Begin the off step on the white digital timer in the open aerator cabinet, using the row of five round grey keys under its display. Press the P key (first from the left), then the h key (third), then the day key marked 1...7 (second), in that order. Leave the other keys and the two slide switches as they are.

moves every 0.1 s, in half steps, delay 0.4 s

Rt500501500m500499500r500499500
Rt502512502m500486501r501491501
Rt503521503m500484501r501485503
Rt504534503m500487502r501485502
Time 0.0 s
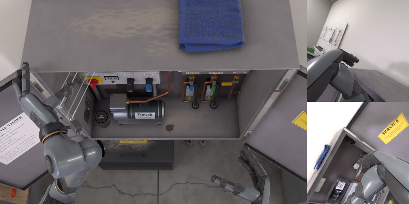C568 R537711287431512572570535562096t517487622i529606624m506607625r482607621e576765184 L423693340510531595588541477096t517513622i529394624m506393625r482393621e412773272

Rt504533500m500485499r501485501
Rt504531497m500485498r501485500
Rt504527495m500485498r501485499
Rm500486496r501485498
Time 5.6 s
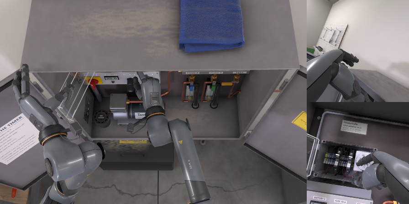C568 R472770375455554571521429567003t525551617i528600625m506540565r487538559e525763245 L423693338510530595588541478096t517513622i529394624m506393625r482393621e412773272

R524496494
R513500501 L500500500
hold
hold
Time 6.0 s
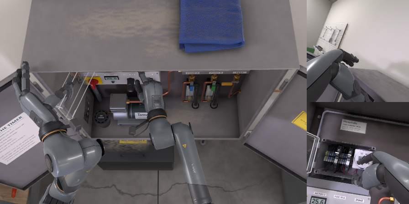C568 R475771372455555570521430569005t525551617i529606624m506540565r487538559e526768241 L423693340510531595588541477096t517513622i529394624m506393625r482393621e411773272

hold
R501498497
hold
hold
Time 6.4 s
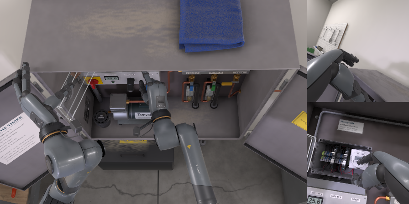C568 R477771372455556570521431569005t525551617i529606624m506540565r487538559e529768240 L423693340510531595588541477096t517513622i529394624m506393625r482393621e412773272

R500500500
hold
hold
R501498497
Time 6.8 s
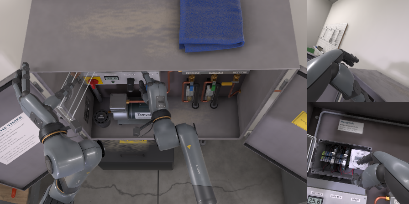C568 R477771372455555570521431569005t525551617i529606624m506540565r487538559e529768240 L423693340510531595588541477096t517513622i529394624m506393625r482393621e412773272

hold
R501500502
R500500509
R498500514
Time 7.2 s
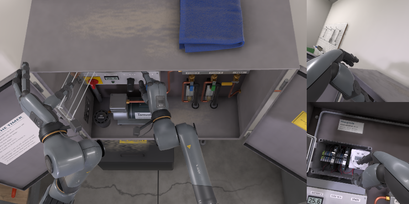C568 R477771372455556570521431569005t525551617i529606624m506540565r487538559e529768240 L423693340510531595588541477096t517513622i529394624m506393625r482393621e412773272

R498500521
R499500522
R502500519
R499504513
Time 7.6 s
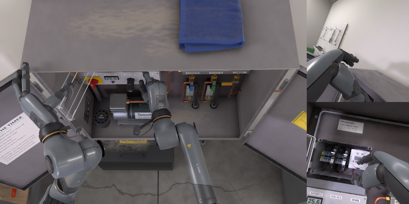C568 R477771373455555570521430569005t525551617i529606624m506540565r487538559e529767241 L423693340510531595588541477096t517513622i529394624m506393625r482393621e412773272

R498508495
R496508480
R490502478
R486498484
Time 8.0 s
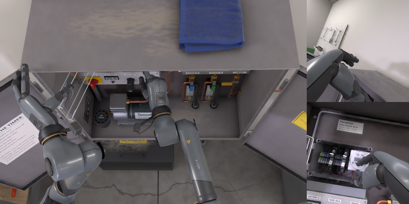C568 R478770375455554571521429568002t525551617i528600626m506540565r487538559e529762244 L423693338510530595588541478096t517513622i529394624m506393625r482393621e412773272

R488496497
R493500510
R497502523
R499502527
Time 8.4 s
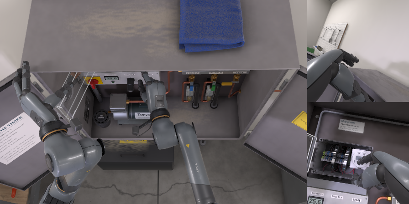C568 R476771372455555570521430569005t525551617i529606624m506540565r487538559e528768241 L423694341510531595588541477096t517513622i529394624m506393625r482393621e412773272

R500500520
R500504511
R500506496
R500506476
